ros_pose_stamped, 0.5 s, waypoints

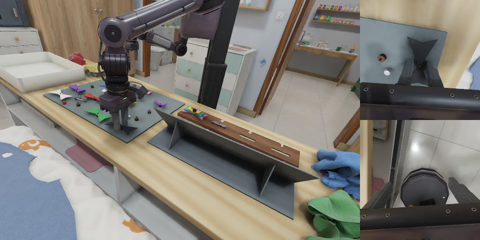R 442 -110 835, 0 0 -100, -26 -96 0, 110. L 332 631 808, 0 0 -100, 49 87 0, 25. Base. Camera 184 1130 1157, -9 -84 -53, -99 3 12
right_pose: {position: {x: 0.4417, y: -0.1100, z: 0.8353}, orientation: {x: 0.991, y: -0.133, z: -0.001, w: 0.001}}
right_gripper: {position: 0.1100}
left_pose: {position: {x: 0.3319, y: 0.6307, z: 0.8078}, orientation: {x: -0.251, y: -0.968, z: 0.002, w: 0.001}}
left_gripper: {position: 0.0251}
base: {forward: 0.0000, left: 0.0000, turn_left: 0.000}

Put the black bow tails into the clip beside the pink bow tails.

right_pose: {position: {x: 0.4420, y: -0.1097, z: 0.8353}, orientation: {x: 0.991, y: -0.131, z: -0.002, w: 0.000}}
left_pose: {position: {x: 0.3321, y: 0.6313, z: 0.8075}, orientation: {x: -0.256, y: -0.967, z: -0.001, w: 0.001}}
left_gripper: {position: 0.0086}
base: {forward: 0.0000, left: -0.0003, turn_left: 0.000}
